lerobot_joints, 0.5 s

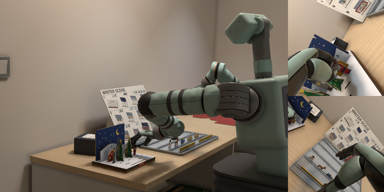R joints 44 65 -8 137 108 -131 104, 432 -258 223, 0 0 -100, 100 0 0, 81, tips 13 -10 103, 17 87 105, 3 89 105. L joints 91 22 -97 90 53 -103 133, 577 -4 50, 40 23 -89, -92 5 -40, 0, tips 18 -54 94, 18 -62 105, 3 -62 105. Torso joints 215. Base. Camera -347 1459 508, 52 -84 -13, -85 -53 4
{"right_j1.pos": 43.9, "right_j2.pos": 65.4, "right_j3.pos": -7.9, "right_j4.pos": 136.9, "right_j5.pos": 108.1, "right_j6.pos": -130.7, "right_j7.pos": 103.7, "right_grip.pos": 100, "right_thumb_x.pos": 13.4, "right_thumb_y.pos": -10.3, "right_thumb_z.pos": 103.3, "right_index_x.pos": 17.3, "right_index_y.pos": 87.0, "right_index_z.pos": 104.9, "right_middle_x.pos": 3.0, "right_middle_y.pos": 89.2, "right_middle_z.pos": 105.2, "left_j1.pos": 90.5, "left_j2.pos": 22.1, "left_j3.pos": -96.8, "left_j4.pos": 89.7, "left_j5.pos": 53.1, "left_j6.pos": -103.3, "left_j7.pos": 132.8, "left_grip.pos": 0, "left_thumb_x.pos": 18.1, "left_thumb_y.pos": -53.8, "left_thumb_z.pos": 94.2, "left_index_x.pos": 18.0, "left_index_y.pos": -62.3, "left_index_z.pos": 104.9, "left_middle_x.pos": 3.5, "left_middle_y.pos": -61.5, "left_middle_z.pos": 105.2, "t1.pos": 215.1, "forward.pos": 0.0, "left.pos": 0.0, "turn_left.pos": 0.0}

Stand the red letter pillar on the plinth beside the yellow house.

{"right_j1.pos": 43.9, "right_j2.pos": 65.4, "right_j3.pos": -7.9, "right_j4.pos": 136.9, "right_j5.pos": 108.1, "right_j6.pos": -130.7, "right_j7.pos": 103.7, "right_grip.pos": 100, "right_thumb_x.pos": 13.2, "right_thumb_y.pos": -10.6, "right_thumb_z.pos": 103.6, "right_index_x.pos": 17.4, "right_index_y.pos": 88.8, "right_index_z.pos": 104.9, "right_middle_x.pos": 3.0, "right_middle_y.pos": 89.5, "right_middle_z.pos": 105.2, "left_j1.pos": 89.8, "left_j2.pos": 21.6, "left_j3.pos": -97.1, "left_j4.pos": 89.0, "left_j5.pos": 52.3, "left_j6.pos": -102.9, "left_j7.pos": 132.9, "left_grip.pos": 0, "left_thumb_x.pos": 18.2, "left_thumb_y.pos": -56.2, "left_thumb_z.pos": 92.6, "left_index_x.pos": 17.8, "left_index_y.pos": -59.2, "left_index_z.pos": 104.4, "left_middle_x.pos": 3.5, "left_middle_y.pos": -61.3, "left_middle_z.pos": 105.2, "t1.pos": 215.1, "forward.pos": 0.0, "left.pos": 0.0, "turn_left.pos": 0.0}
